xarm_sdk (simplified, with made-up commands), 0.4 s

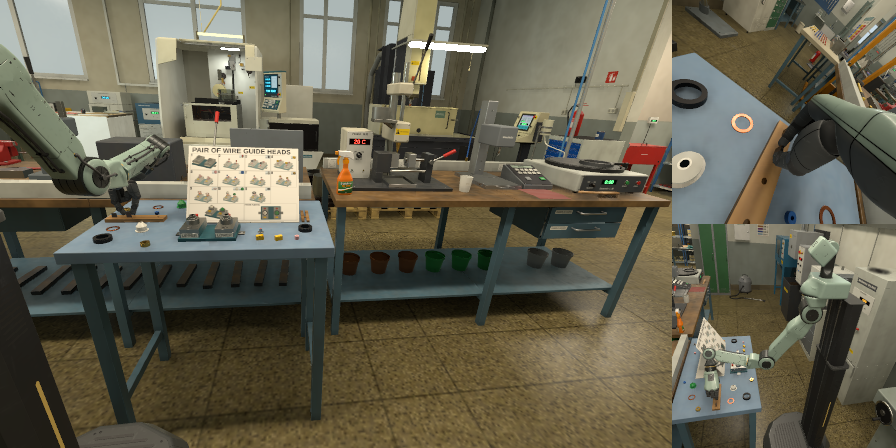R 608 14 900, 0 0 -100, -2 100 0, 2, tips 19 41 149, 21 72 150, 8 53 79, -13 50 71. Base. Camera -602 -560 1320, 92 -16 -37, -15 -99 5
arm.set_servo_cartesian([607.6, 14.1, 900.5, 179.8, 0.0, -178.9])
arm.set_gripper_position(14)
arm.move_thumb(19.5, 41.5, 148.7)
arm.move_index(21.2, 71.8, 150.2)
arm.move_middle(8.3, 53.0, 78.7)
arm.move_ring(-13.4, 49.5, 71.0)
base.move(0.0, 0.0, 0.0)

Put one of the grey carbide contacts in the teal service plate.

arm.set_servo_cartesian([599.4, -1.4, 931.6, 180.1, 0.0, -186.3])
arm.set_gripper_position(0)
arm.move_thumb(20.5, 50.0, 146.2)
arm.move_index(22.6, 64.0, 147.6)
arm.move_middle(8.3, 54.0, 76.0)
arm.move_ring(-13.3, 50.4, 68.4)
